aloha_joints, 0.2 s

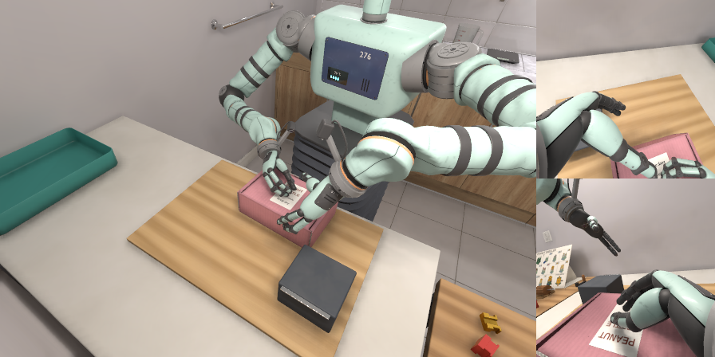R joints 36 35 -56 117 18 -36 109, 411 63 106, -1 87 -49, 97 13 21, 13, tips 13 26 105, 18 52 105, 3 52 105. L joints 76 70 -65 100 119 -66 99, 515 151 209, -27 -73 -63, -81 -18 55, 81, tips 13 11 103, 18 -90 104, 3 -90 105. Torso joints 287. Base. Camera 828 366 600, -55 -50 -67, -68 73 2
[1.328, 1.216, -1.137, 1.752, 2.079, -1.160, 1.735, 1.00, 0.013, 0.011, 0.103, 0.018, -0.090, 0.104, 0.003, -0.090, 0.105, 0.625, 0.617, -0.975, 2.048, 0.313, -0.627, 1.897, 0.16, 0.013, 0.026, 0.105, 0.018, 0.052, 0.105, 0.003, 0.052, 0.105, 0.287, 0.000, 0.000, 0.000]

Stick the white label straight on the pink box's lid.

[1.328, 1.216, -1.138, 1.753, 2.077, -1.159, 1.736, 1.00, 0.013, 0.011, 0.103, 0.018, -0.089, 0.104, 0.003, -0.090, 0.105, 0.658, 0.607, -0.979, 1.979, 0.327, -0.578, 1.877, 0.16, 0.013, 0.027, 0.105, 0.018, 0.052, 0.106, 0.003, 0.051, 0.105, 0.287, 0.000, 0.000, 0.000]
